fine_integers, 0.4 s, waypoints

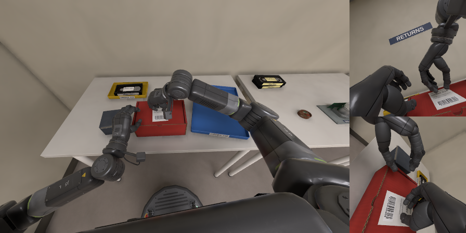R 472 0 134, 28 -12 -95, 40 92 0, 18, tips 15 31 124, 21 64 125, 4 62 125, -13 63 122, -27 65 109. L 420 95 159, 77 -36 -53, -59 -8 -80, 31, tips 15 -24 125, 21 -70 125, 4 -70 125, -13 -70 121, -28 -73 109. Base. Head -9 49. Camera 80 -11 550, 62 -10 -78, -15 -99 0
47159,-22,13437,5790,27750,-890,1752,1511,3078,12421,2113,6422,12542,374,6238,12488,-1252,6310,12172,-2745,6521,10939,42049,9477,15946,-16418,18224,-12540,3066,1507,-2420,12462,2067,-7005,12496,441,-6967,12513,-1292,-7036,12143,-2767,-7267,10939,0,0,0,-1536,8616

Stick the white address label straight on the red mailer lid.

44772,326,12957,5795,27759,-899,1709,1489,3115,12424,2113,6267,12524,376,6245,12486,-1250,6323,12174,-2735,6467,10938,45945,18288,17621,-14410,21351,-10228,5067,1501,-1146,12457,2063,-8157,12497,441,-8196,12516,-1292,-8283,12143,-2767,-8401,10933,-6,-6,-1,-1533,8612
